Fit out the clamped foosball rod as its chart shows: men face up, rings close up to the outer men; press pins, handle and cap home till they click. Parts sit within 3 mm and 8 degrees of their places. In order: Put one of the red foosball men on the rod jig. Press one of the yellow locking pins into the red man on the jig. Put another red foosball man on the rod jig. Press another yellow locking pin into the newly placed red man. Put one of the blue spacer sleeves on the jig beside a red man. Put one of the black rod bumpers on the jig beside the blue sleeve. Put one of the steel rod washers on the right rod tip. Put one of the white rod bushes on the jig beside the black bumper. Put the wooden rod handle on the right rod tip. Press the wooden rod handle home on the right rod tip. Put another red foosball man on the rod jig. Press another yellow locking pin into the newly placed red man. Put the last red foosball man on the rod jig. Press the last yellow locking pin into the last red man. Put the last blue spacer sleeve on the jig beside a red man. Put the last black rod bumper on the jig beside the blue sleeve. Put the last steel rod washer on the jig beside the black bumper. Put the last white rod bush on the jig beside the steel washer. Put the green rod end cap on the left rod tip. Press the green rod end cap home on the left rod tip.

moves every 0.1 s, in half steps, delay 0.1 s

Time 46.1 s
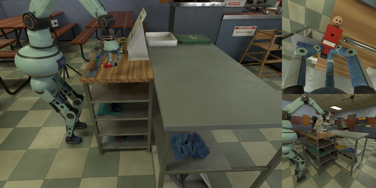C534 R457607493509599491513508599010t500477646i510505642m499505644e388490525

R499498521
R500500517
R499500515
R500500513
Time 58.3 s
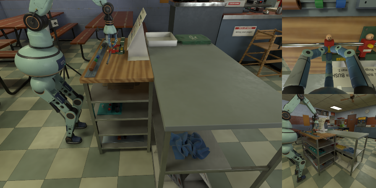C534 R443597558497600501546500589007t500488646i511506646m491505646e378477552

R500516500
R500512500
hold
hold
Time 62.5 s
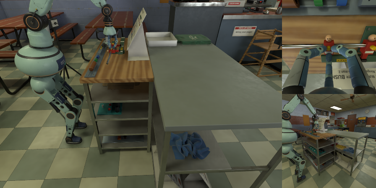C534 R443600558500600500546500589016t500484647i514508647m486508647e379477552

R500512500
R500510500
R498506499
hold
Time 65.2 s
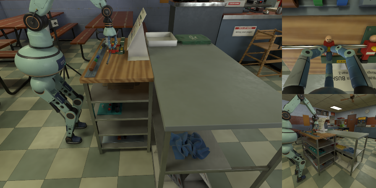C534 R443600558500600500546500589011t500485647i512507647m490506646e378477552

R466470511499526504500t500487500i512507500m486507501
R439488520500550506500t500482500i517509500m482510501
R432504524499560508500
R436518523497562508500
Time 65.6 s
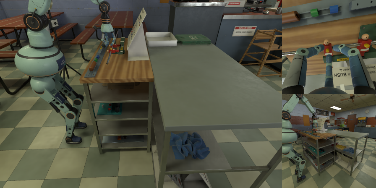C534 R434595561498600500567501574041t500470647i524514647m476514647e371472553

R444538520497562508500
R446554518497562508500
R453562517495560509500
R458562514495558507500
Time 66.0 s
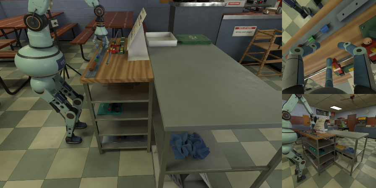C534 R421604566493600500593507535054t500465647i531517647m470518647e373474556

R466552511496546505500
R476536506497532503500
R488518504499516502500
hold
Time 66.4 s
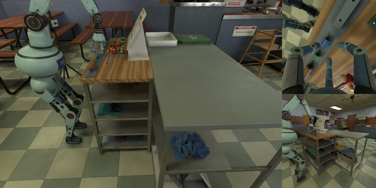C534 R415614568489599500599511505054t500465647i531518647m470518647e377477558

R500500500500500500500
hold
hold
hold
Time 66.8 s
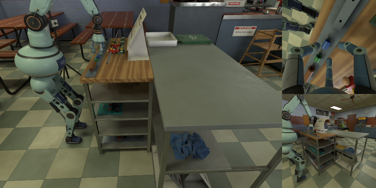C534 R414614568489599500599511504054t500465647i531518647m470518647e377477558

hold
R501518498
R501536496500498500500
R501538496
R501530498500498500500
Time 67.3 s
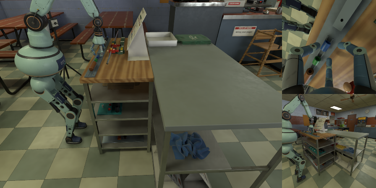C534 R415619568489599500599511505054t500465647i531518647m470518647e380479558

R500518500
R500506500
hold
Rt500506500i495497500m505497500
hold
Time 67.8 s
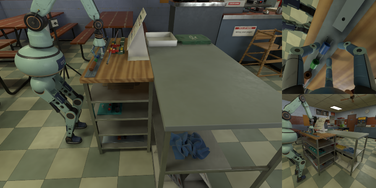C534 R415622567489599500599511506054t500465647i531518647m470518647e383482559

Rt500506500i495497500m505497500
Rt500500499i495497499m505497499
Rt500500499i495497499m505497499
Ri495497500m505497500
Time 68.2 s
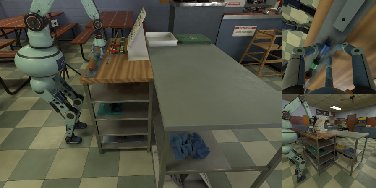C534 R414622567489599500599511506042t500468647i524514647m476514647e383482559

Ri496498500m504497500
Ri496498500m504497500
Ri496498500m504497500
Ri496498500m504498500
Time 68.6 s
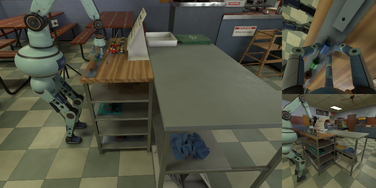C534 R415622567489599500599511506035t500468647i520511646m481511647e383482559

Ri496498500m504498500
Ri496497500m505498500
Ri496497500m504497500
Ri496497500m504497500
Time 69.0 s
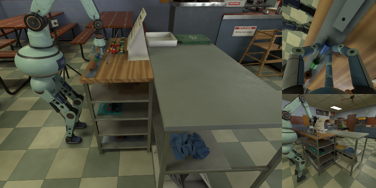C534 R415622567489599500599511506028t500468647i515509647m486509647e383482559

Ri495498500m505497500
Ri495498500m505498500
Ri495498500m505497500
Ri495497500m505497500
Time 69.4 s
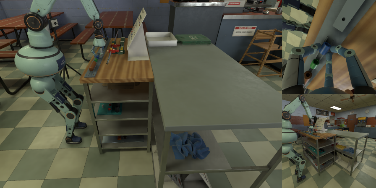C534 R415622567489599500599511506020t500468646i510506647m491505647e383482559

Ri495497500m505497500
Rm503499499
Rt500505499i495497496m506497496
Rt500509497i490494492m511494492
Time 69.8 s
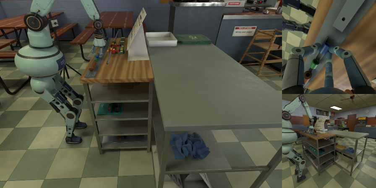C534 R415622567489599500599511506016t500468647i507504648m493504648e383482559

Rt500512496i487493490m514492490
hold
Ri487493492
hold
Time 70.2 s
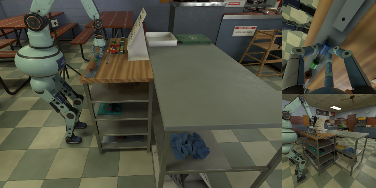C534 R415622567489599500599511506012t500470646i506503646m495503646e383482559

Rt500511497
hold
hold
R501476496
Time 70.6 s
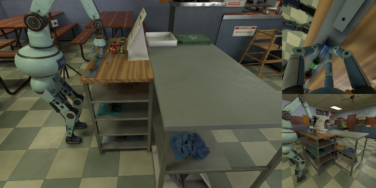C534 R415622567489599500599511506012t500470646i506503646m495503646e383482559

R504454484
R511458453500500496500
R520470422500502494500
R526476407501502492500
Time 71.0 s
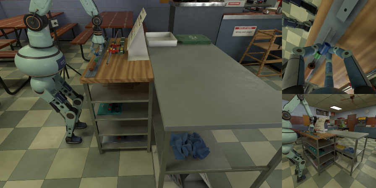C534 R417614558491600500599509505012t500470646i506503646m495503646e378477553

R527478403499500491500
R525480405499500491500
R525480405499502491500
R525478403499502491500
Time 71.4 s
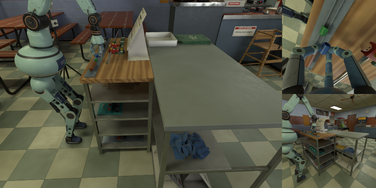C534 R423609536498600501600502504012t500470646i506503646m495503646e375475543

R525478403499500491500
R525480405499500491500
R527480405497502490500
R525480405497502490500
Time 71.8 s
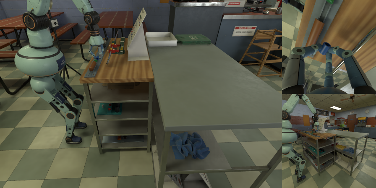C534 R429604515505600501600495504012t500470646i506503646m495503646e373475534

R527480405499500491500
R530482407499500491500
R537490411499502491500
R553506432500502489500
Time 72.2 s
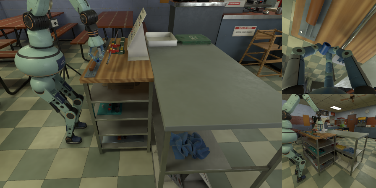C534 R435601494511599501599489503012t500470646i506503646m495503646e374477525

R565522456500500489500
R558526481498500493500
R542522496498500495500
R521512501500500496500
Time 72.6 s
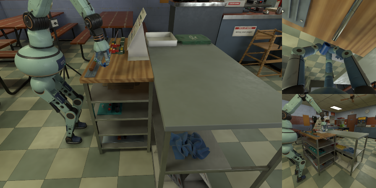C534 R448606488516599500599484503012t500470646i506503646m495503646e381485521

hold
hold
hold
hold
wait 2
